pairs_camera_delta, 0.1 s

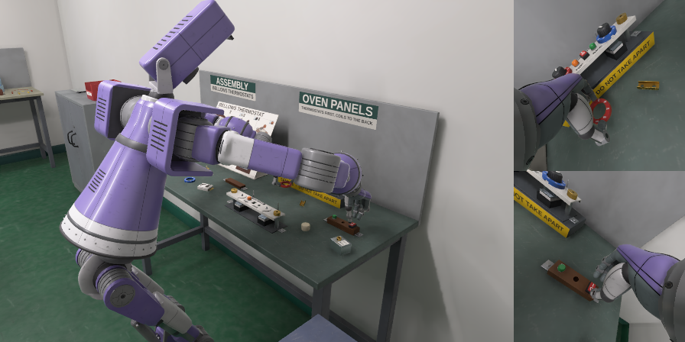R 330 157 1310, 0 93 38, 72 -26 64, 23, tips 15 28 125, 24 65 126, 6 66 125, -10 40 66. L 119 60 1605, 1 93 37, -90 17 -40, 28, tips 16 -17 109, 16 -76 109, 6 -44 63, -11 -43 56. Base. Camera 1493, 0 -93 -37

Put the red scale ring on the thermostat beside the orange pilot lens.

R: position x=+0 y=+0 z=+0 grip=+1 thumb thumb_x=+0 thumb_y=+0 thumb_z=+0 index index_x=+0 index_y=+0 index_z=+0 middle middle_x=+0 middle_y=+0 middle_z=+0 ring ring_x=+0 ring_y=+0 ring_z=+0 | L: position x=-24 y=-32 z=-32 rotation rx=-0.2 ry=-4.3 rz=-1.4 grip=-15 thumb thumb_x=+1 thumb_y=-8 thumb_z=-1 index index_x=+1 index_y=+8 index_z=-2 middle middle_x=+0 middle_y=+0 middle_z=+0 ring ring_x=+0 ring_y=+0 ring_z=+0 | base forward=+0 left=+0 turn_left=+0.0
